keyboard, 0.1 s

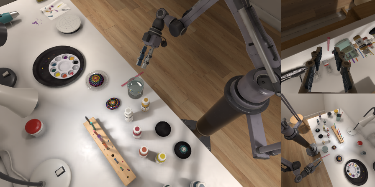R 29 715 526, -37 63 -68, 56 -43 -71, 32. Camera 762, 3 89 45, 100 -3 0

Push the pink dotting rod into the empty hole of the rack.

> d1 f10 s5
